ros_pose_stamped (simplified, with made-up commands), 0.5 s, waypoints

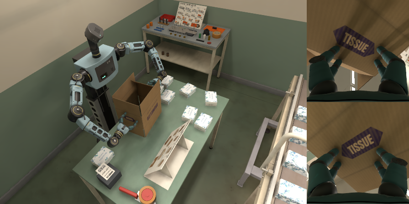R 479 -191 217, -12 99 0, -86 -10 49, 85, tips 19 -51 131, 19 50 131, -19 51 131, -19 -51 131. L 439 145 217, 11 -99 0, 87 10 -48, 84, tips 19 51 132, 19 -50 131, -19 -49 131, -19 50 131. Base. Camera 1190 -834 1338, -42 56 -72, 83 55 -6
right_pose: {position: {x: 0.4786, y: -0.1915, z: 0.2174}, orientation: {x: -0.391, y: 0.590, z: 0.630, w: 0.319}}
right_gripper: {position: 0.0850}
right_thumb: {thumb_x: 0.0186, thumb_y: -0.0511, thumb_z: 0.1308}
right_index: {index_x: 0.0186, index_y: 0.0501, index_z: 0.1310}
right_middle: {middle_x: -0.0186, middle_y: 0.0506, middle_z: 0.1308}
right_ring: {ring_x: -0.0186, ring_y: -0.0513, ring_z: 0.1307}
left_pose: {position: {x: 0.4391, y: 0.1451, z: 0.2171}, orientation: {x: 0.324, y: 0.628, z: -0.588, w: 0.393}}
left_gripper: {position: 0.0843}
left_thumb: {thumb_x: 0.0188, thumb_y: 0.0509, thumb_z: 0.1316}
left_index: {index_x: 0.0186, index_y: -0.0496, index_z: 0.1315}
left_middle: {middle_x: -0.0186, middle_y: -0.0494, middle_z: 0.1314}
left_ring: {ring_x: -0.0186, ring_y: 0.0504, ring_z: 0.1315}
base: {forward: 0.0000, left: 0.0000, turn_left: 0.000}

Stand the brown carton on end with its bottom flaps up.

right_pose: {position: {x: 0.4816, y: -0.2162, z: 0.2262}, orientation: {x: -0.393, y: 0.590, z: 0.631, w: 0.315}}
right_gripper: {position: 0.0848}
right_thumb: {thumb_x: 0.0186, thumb_y: -0.0507, thumb_z: 0.1311}
right_index: {index_x: 0.0186, index_y: 0.0505, index_z: 0.1312}
right_middle: {middle_x: -0.0186, middle_y: 0.0493, middle_z: 0.1311}
right_ring: {ring_x: -0.0186, ring_y: -0.0477, ring_z: 0.1313}
left_pose: {position: {x: 0.4342, y: 0.1693, z: 0.2233}, orientation: {x: 0.319, y: 0.632, z: -0.586, w: 0.393}}
left_gripper: {position: 0.0607}
left_thumb: {thumb_x: 0.0187, thumb_y: 0.0396, thumb_z: 0.1318}
left_index: {index_x: 0.0186, index_y: -0.0395, index_z: 0.1314}
left_middle: {middle_x: -0.0186, middle_y: -0.0394, middle_z: 0.1312}
left_ring: {ring_x: -0.0186, ring_y: 0.0389, ring_z: 0.1314}
